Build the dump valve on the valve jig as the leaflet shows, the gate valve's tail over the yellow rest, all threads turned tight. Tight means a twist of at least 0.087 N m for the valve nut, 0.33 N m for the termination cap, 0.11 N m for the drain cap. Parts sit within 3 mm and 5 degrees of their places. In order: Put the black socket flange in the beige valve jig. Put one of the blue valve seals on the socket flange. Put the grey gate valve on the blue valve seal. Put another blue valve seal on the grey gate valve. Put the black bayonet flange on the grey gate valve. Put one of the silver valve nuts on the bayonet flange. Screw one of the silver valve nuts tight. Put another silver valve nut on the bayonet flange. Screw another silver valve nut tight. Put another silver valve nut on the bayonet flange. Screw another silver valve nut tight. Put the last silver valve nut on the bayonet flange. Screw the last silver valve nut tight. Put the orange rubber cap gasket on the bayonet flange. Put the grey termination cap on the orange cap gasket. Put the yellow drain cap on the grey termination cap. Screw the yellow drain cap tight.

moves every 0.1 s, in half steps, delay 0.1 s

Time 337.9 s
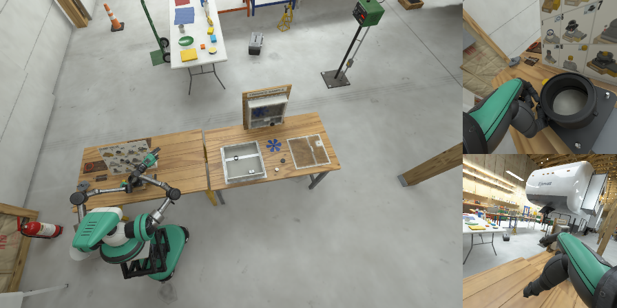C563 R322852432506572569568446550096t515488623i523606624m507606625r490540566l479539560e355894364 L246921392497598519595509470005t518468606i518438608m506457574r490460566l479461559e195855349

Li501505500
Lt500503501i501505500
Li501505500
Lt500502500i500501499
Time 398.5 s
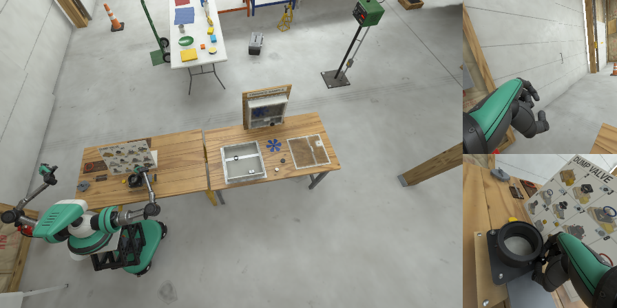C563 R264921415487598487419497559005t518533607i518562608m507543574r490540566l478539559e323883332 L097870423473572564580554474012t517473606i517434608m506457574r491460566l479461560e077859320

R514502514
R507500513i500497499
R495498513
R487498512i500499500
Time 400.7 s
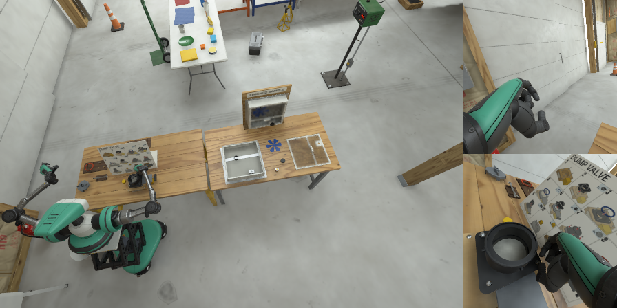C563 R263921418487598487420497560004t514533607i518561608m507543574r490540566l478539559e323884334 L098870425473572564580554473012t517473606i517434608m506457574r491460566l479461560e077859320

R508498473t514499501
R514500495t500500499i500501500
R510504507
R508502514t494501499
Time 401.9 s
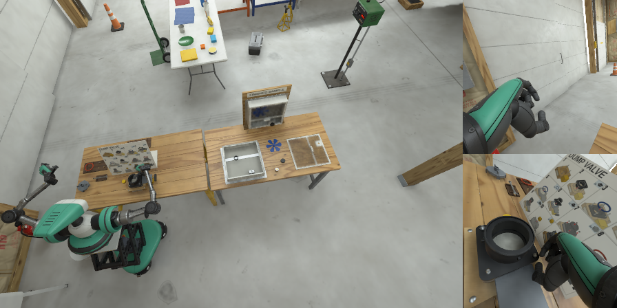C563 R267921420487598487420497560005t517533607i518561608m507543574r490540566l478539559e322885335 L098870424473572564580554474012t517473606i517434608m506457574r491460566l479461560e077859320

R483500511
R486500502
R490498493
R493498487
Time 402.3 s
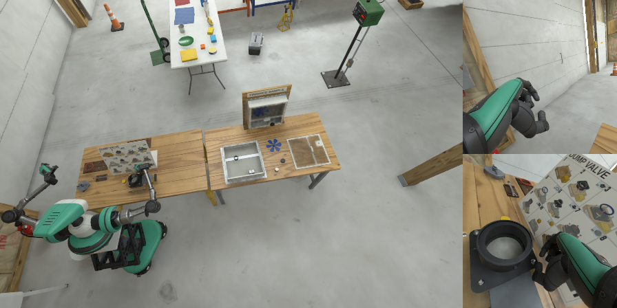C563 R264921421487598488420497560005t517533607i518561608m507543574r490540566l478539559e322886338 L098870424473572564580554474012t517473606i517434608m506457574r491460566l479461560e077859320

R492500486
R489500486t503500500
R486500483t505499500
R485500481
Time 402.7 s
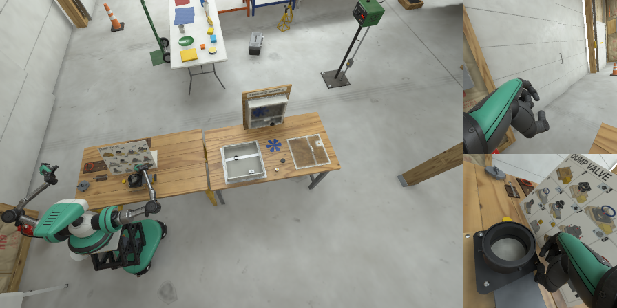C563 R263921419487598488420497560004t512533605i518561608m507543574r490540566l478539559e322885336 L098870424473572564580554474012t517473606i517434608m506457574r491460566l479461560e077859320

R486500477
R492500474t509499501
R499498470t511499502
R505498470t513498503
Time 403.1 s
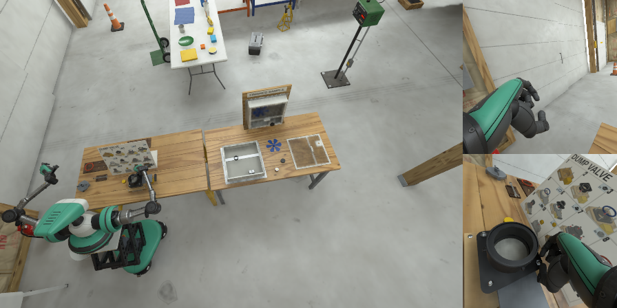C563 R263921417487598487420497560004t512533606i518561608m507543574r490540566l478539559e323884334 L098870425473572564580554473012t517473606i517433608m506457574r491460567l479461560e077859320

R509498478t511499501
R514500495t501500500
R513502507t497500500
R511502514t496500500
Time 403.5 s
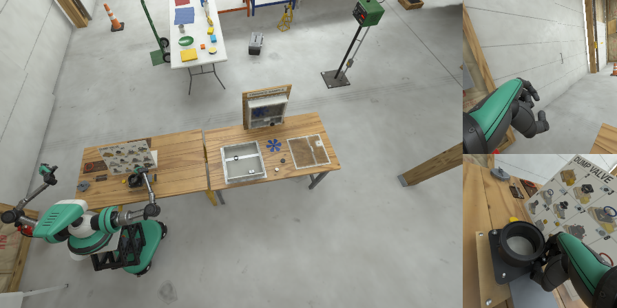C563 R265921414487598488420497559005t521533607i518561608m507543574r490540566l478539559e323883331 L097870423473572564580554474012t517473606i517434608m506457574r491460567l479461560e077859320

R511500517
Ri499502501
hold
hold
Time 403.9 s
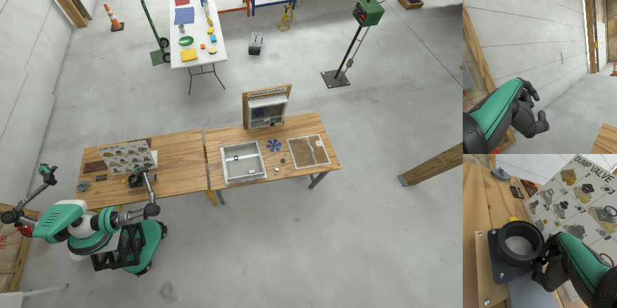C563 R264921414487598487419497559004t518533607i519559607m507543574r490540566l478539559e323883332 L097870423473572564580554474012t517473606i517434608m506457574r491460567l479461560e077859320

R518500519i498503501
R522500523i498504501
R525500529
R525500535
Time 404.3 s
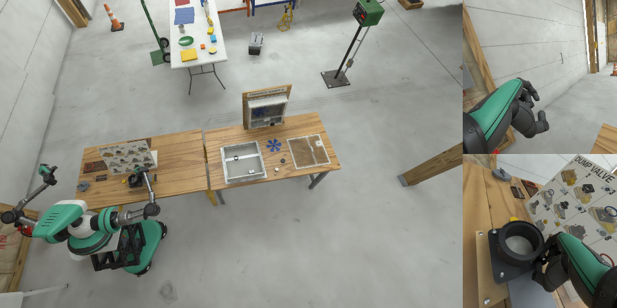C563 R264921414487598487418497558004t518533607i519560608m507543574r490540566l478539559e323884333 L097870422473572564580554474012t517473606i517434608m506457574r491460567l479461560e077859320

R519500540i498504501
R513500546i497505501
R507500548i497507501
R488504525i500500499
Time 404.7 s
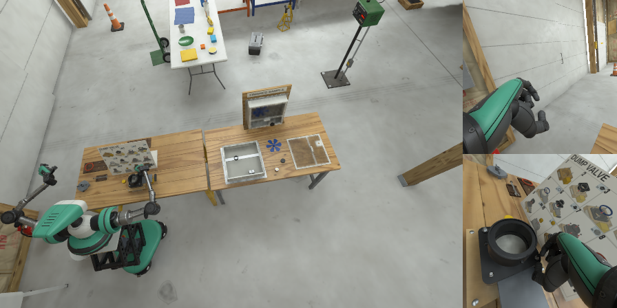C563 R266921420487598488420497559006t518533607i518563609m507543574r490540566l478539559e322885335 L097870423473572564580554474012t517473606i517434608m506457574r491460566l479461560e077859320

R484496501i500498499
R486494486i500497500
R490498484i500498500
R493500487
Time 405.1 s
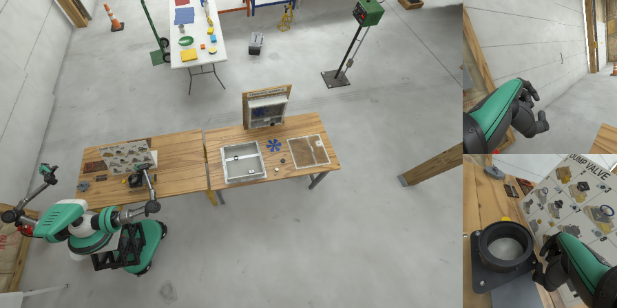C563 R263921420487598488420497560005t515533606i518562608m507543574r490540566l478539559e322886338 L097870423473572564580554474012t517473606i517434608m506457574r491460567l479461560e077859320

hold
R495500491t504499501
Rt505499501
Rt506499501
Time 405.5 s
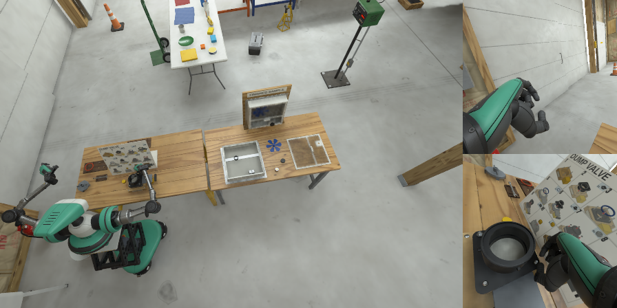C563 R263921420487598488420497560004t514533606i518562608m507543574r490540566l478539559e322886337 L098870424473572564580554474012t517473606i517434608m506457574r491460567l479461560e077859320

R495500491t507499501
R490500487t508499501
R486500483t509499501
R484500480t510498501
R485500476t512498501
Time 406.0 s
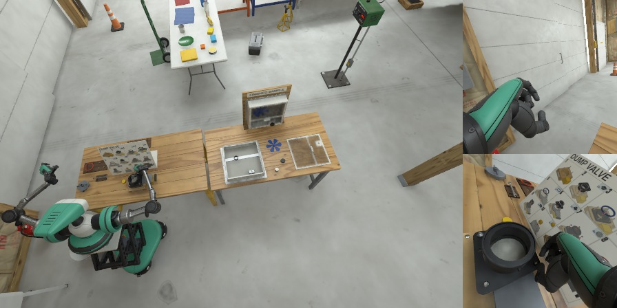C563 R263921420487598488420496560004t512534605i518562608m507543574r490540566l478539559e322885336 L098870424473572564580554473012t517473606i517434608m506457574r491460567l479461560e077859320

R491500470
R498500466t514498502
R504500463
R505498465t515495503
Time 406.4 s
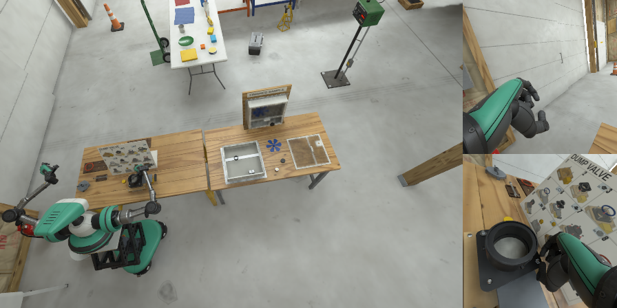C563 R264922418486598488420496560000t511539604i518562608m507543574r490540566l478539559e323884333 L098871425473572564580554473012t517473606i517434608m506457574r491460567l479461560e077859320

R505496470t517492504
R510498496t502498501
R510502513t495500500
R509504519t492501499
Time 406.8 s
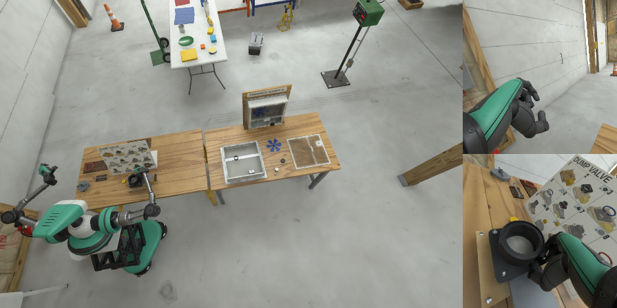C563 R265921414486598487420497559006t525531607i518561608m507543574r490540566l478539559e323883331 L097869423473572564580554474012t517473606i517434608m506457574r491460567l479461560e077859320

R515502519t494501499
R521500522
R523500527i499504502
R522502534
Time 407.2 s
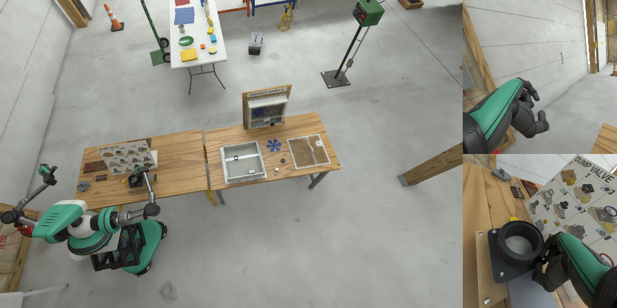C563 R265921415487598487418497558004t518533606i519559607m507543574r490540566l478539559e323884333 L097870422473572564580554474012t517473606i517434608m506457574r491460567l479461560e077859320

R517502539
R510502543i498505502
R506500544i497507502
R505500545i497510503
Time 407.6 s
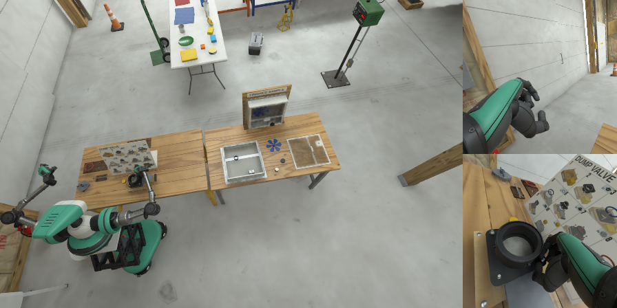C563 R263921416487598486418497558001t517533606i520554606m507543574r490540566l478539559e322885335 L097869422473571564580554474012t517473606i517434608m506457574r491460567l479461560e077859320

R506500538i496510503
R490502501i499500500
R489494483i501497499
R491496481
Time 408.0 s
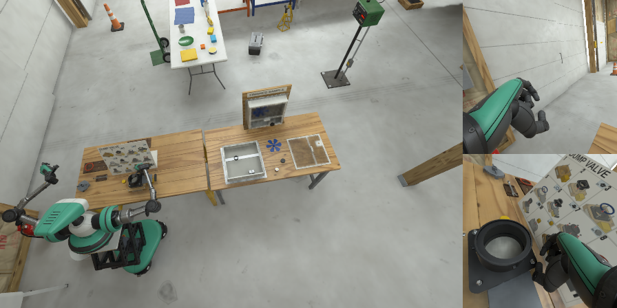C563 R264921421487598487420497559006t517533606i517564609m507543574r490540566l478539559e322886338 L098870425473572564580554473012t517473606i517433608m506457574r491460567l479461560e077859320

R490500487
R486500486t505500501
R485500481t506500501
R486500477
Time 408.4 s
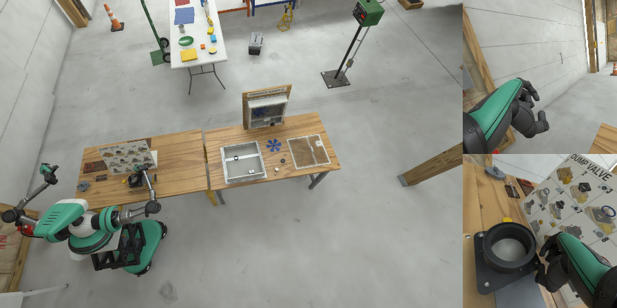C563 R263921419487598488420497560005t511533605i518562608m507543574r490540566l478539559e322885336 L098870424473572564580554473012t517473606i517434608m506457574r491460567l479461560e077859320

R492500474t509500502
R501500472t513499502
R506500469t516498503
R508500473t516498502
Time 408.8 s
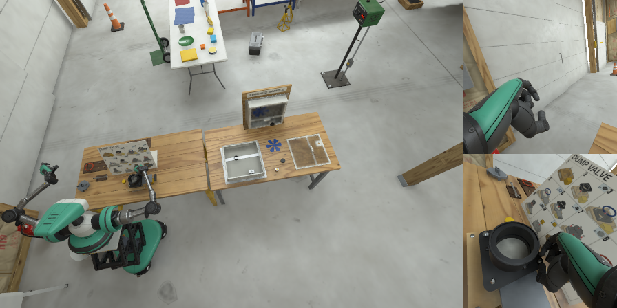C563 R263921416486598487420497559005t516533606i518562608m507543574r490540566l478539559e323884334 L098870424473572564580554473012t517473606i517433608m506457574r491460567l479461560e077859320

R513500493t502500500
R511502509t497500500
R510502513t495500499
R511500514t496500500i499499500
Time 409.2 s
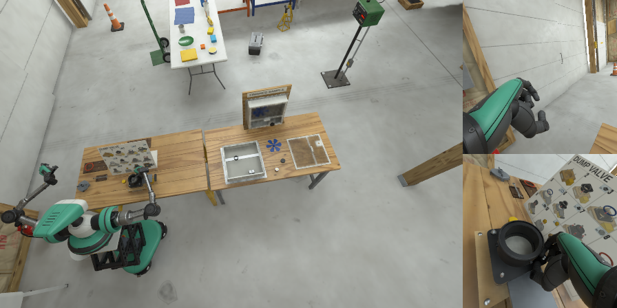C563 R264921415486598487419497559005t520533607i519561608m507543574r490540566l478539559e323883332 L097870423473572564580554474012t517473606i517434608m506457574r491460567l479461560e077859320

R517500517i499500500
R521500522
R522502526t499500500
R522502532
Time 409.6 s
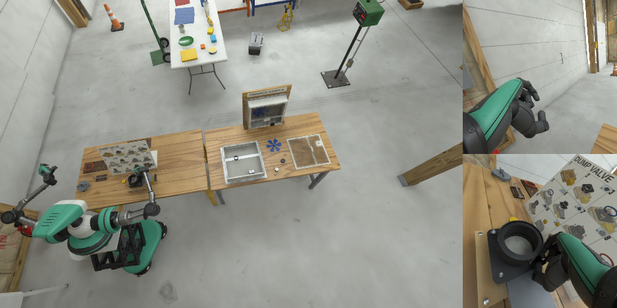C563 R264921415487598487419497558004t518533607i519560608m507543574r490540566l478539559e323884333 L097870422473572564580554474012t517473606i517434608m506457574r491460567l479461560e077859320

R519502537
R512500541i498502500
R509500544i497504501
R495502530
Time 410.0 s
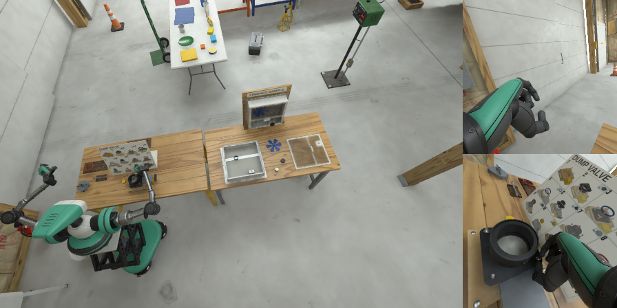C563 R265921419487599489420497559004t517533607i518560608m507543574r490540566l478539559e322885335 L097870423473572564580554474012t517473606i517434608m506457574r491460566l479461560e077859320

R486498505i500501500
R486494488i500499500
R489496483
R493500487
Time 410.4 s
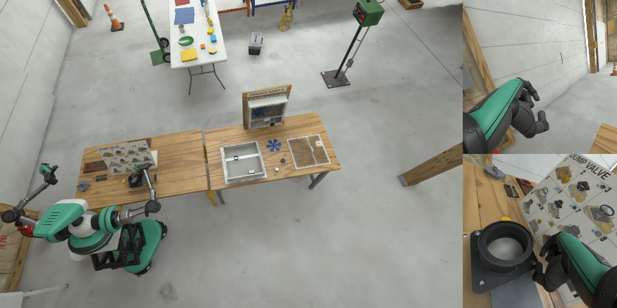C563 R263921421487598488420497560005t516533607i518562608m507543574r490540566l478539559e322886338 L098870424473572564580554474012t517473606i517434608m506457574r491460567l479461560e077859320

R490502487t503500500
R488500484t505500501
R486500480t506500501
R486500477
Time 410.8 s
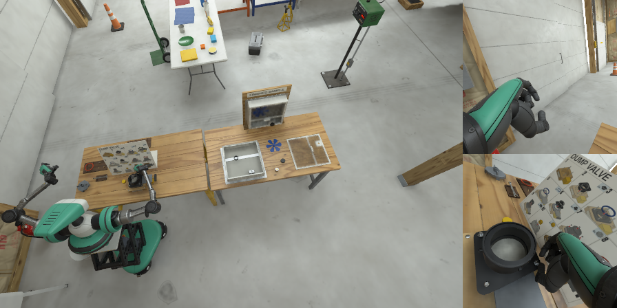C563 R263921419487598488420497560004t511534605i518561608m507543574r490540566l478539559e322885336 L098870424473572564580554473012t517473606i517434608m506457574r491460567l479461560e077859320

R492500474t509499501
R499500473500496500500t513498502
R503498483503482506500t515498502
R506496497505468509500t515498502
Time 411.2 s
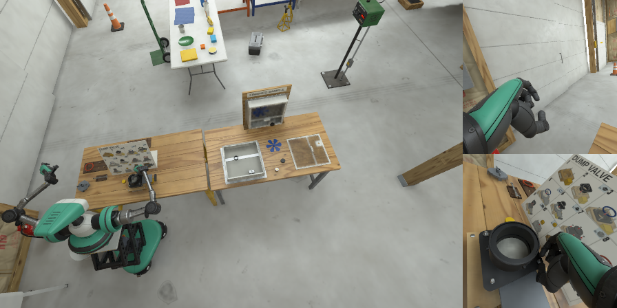C563 R263921417486598487418496558005t516533606i518561608m507543574r490540566l478539559e323884334 L098870424473572564580554473012t517473606i517434608m506457574r491460567l479461560e077859320

R508498512504464507500t501500500
R504502510500466503500t495500500
R498500504500468500500
R499498499500472500500
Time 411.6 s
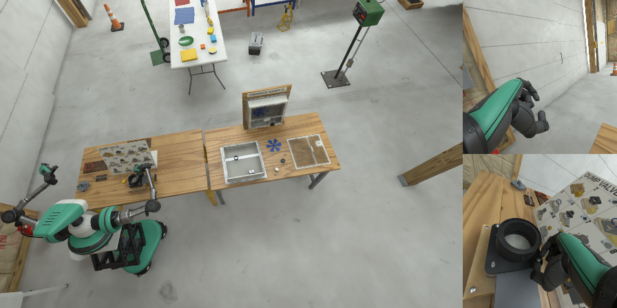C563 R264921418486598486406491533005t519532607i518561608m507543574r490540566l478539559e320888341 L098870424473572564580554474012t517473606i517434608m506457574r491460567l479461560e077859320

R499498499500482500500
hold
hold
hold
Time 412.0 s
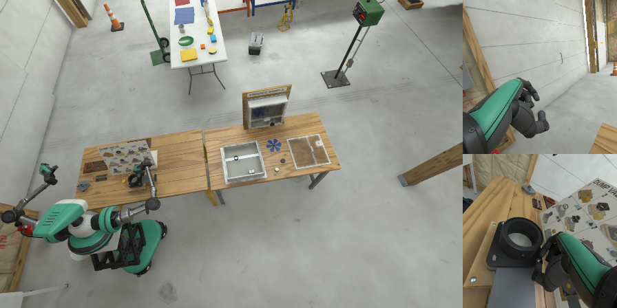C563 R264921418487598485404491526005t518532607i518561608m507543574r490540566l478539559e319890344 L098870424473572564580554474012t517473606i517434608m506457574r491460567l479461560e077859320

Rt499499500i500502500
R500502497
R500504497
R500506500
R500506500501502499500
R500508500
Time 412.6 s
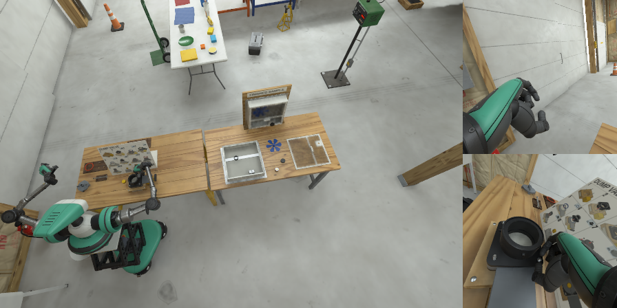C563 R264921418487598485404491526007t517532606i518563608m507543574r490540566l478539559e319890344 L098870424473572564580554474012t517473606i517433608m506457574r491460567l479461560e077859320

R500510500
R500510500
R497510500t500499501
hold
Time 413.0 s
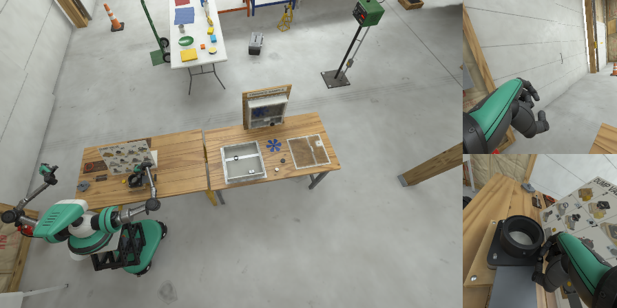C563 R264922418487598486404491527006t518532605i518563608m507543574r490540566l478539559e320889343 L098870423473572564580554474012t517473606i517433608m506457574r491460567l479461560e077859320

hold
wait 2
R496508498497498500500t500502501i500497500
R494508500t499504501i500495500
Ri500495500
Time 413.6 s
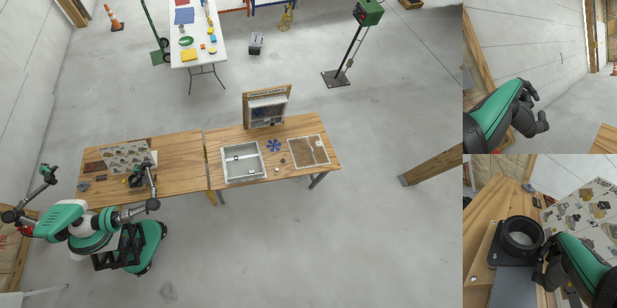C563 R264922417488598485404492526004t518533605i518561608m507543574r490540566l478539559e319890343 L098870423473572564580554474012t517473606i517433608m506457574r491460567l479461560e077859320

Ri500495500
Ri501495500
Rt500501501i501495500
Rt500497501i500495500
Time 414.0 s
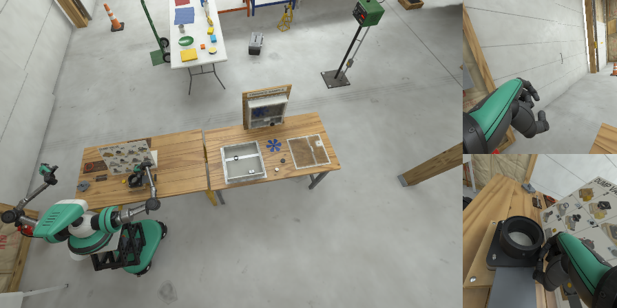C563 R264922418488598485404492526000t517535605i519556608m507543574r490540566l478539559e319890344 L098870423473572564580554474012t517473606i517433608m506457574r491460567l479461560e077859320

Rt501502500i500497498
Rt502510496i502491494m500500497r500501498l501500498
Rt502516492i503486490r500500497
Rt502517491i503485490l501501497
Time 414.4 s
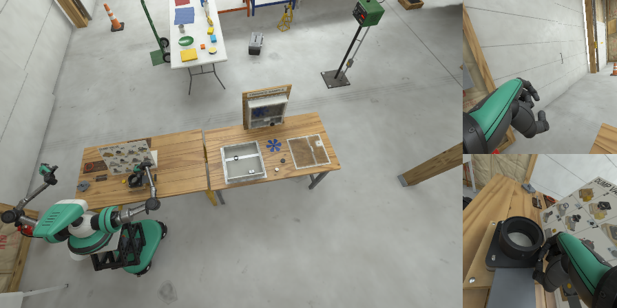C563 R263921418488598485404492526000t518535605i521554607m507544573r490540565l479539558e319890344 L097870423473572564580554474012t517473606i517433608m506457574r491460567l479461560e077859320

Rt502516492m500500497r500500497
Rm500500497r500500497l501500498
R503512500500512500500m500500497l500500498
R506512500500526500500m500500497r500500497l500500498
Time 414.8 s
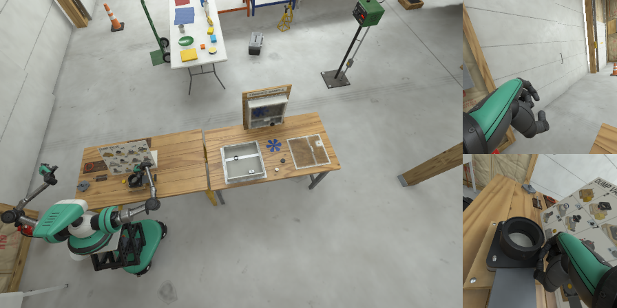C563 R263921417487598485404492526000t517536605i519554607m507544569r490540561l479540555e319890344 L097870423473572564580554474012t517473606i517434608m506457574r491460566l479461560e077859320

R506512500500534500500
R506512500499534499500m500500497r500501497l500501498
R506512500499534499500
R506512500499536501500m500500497l500501498
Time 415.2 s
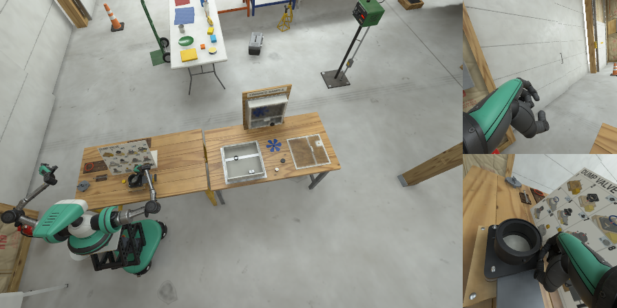C563 R263921417485598489412492547000t516536605i519554608m507544566r491541558l479540553e322886337 L097870423473572564580554474012t517473606i517434608m506457574r491460567l479461560e077859320

R506512500499536501500r499501498
R506512500500536500500
R506512500499536499500m500501498l500501499
R506512500499536499500e505488470
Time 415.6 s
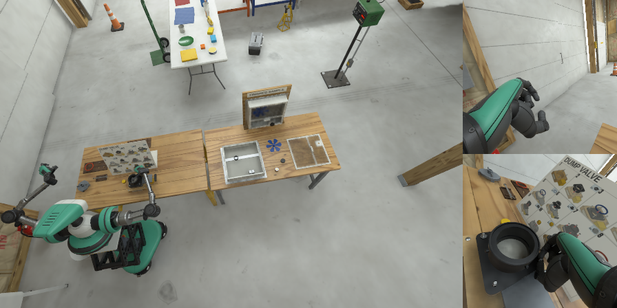C563 R264921417482598493426491567000t515536605i519555608m507544564r490541556l478541552e323882330 L097870423473572564580554474012t517473606i517434608m506457574r491460567l479461560e077859320

R506512500500534500500i504483489r500502499
R506512500499532501500
R507512502499522501500
hold
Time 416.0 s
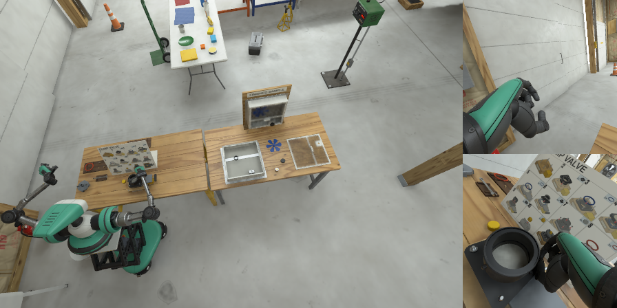C563 R263921417480598497443491582000t514536605i519555608m507545562r490543556l478542551e324879325 L097870423473572564580554474012t517473606i517434608m506457574r491460566l479461560e077859320

R507512502499504499500
hold
hold
R501502501500500500500
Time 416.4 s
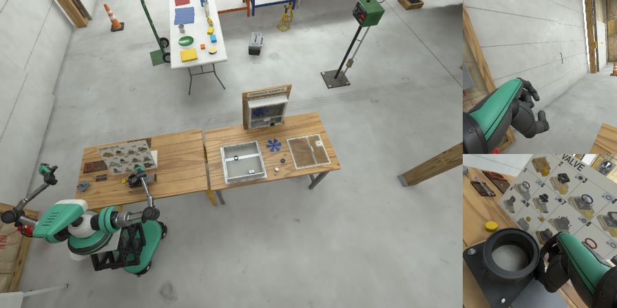C563 R263921417481598498445491583000t513536605i519555609m507545562r490543556l478542551e324879324 L097870423473572564580554474012t517473606i517434608m506457574r491460567l479461560e077859320

hold
hold
hold
R500500500500500500500
Rt508516491i504483487
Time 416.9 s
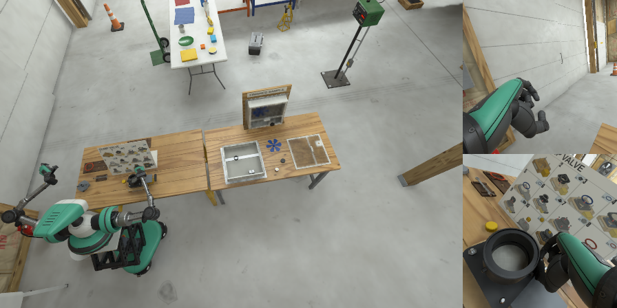C563 R263921417481598498444490582000t513536606i519555609m507545562r490543556l478542551e324879324 L098870423473572564580554474012t517473606i517434608m506457574r491460566l479461560e077859320

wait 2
Ri503484488
R501504501t504508496i502492494
R504512502497504500500t499500500i499500500
R506514500t499499500i499501500
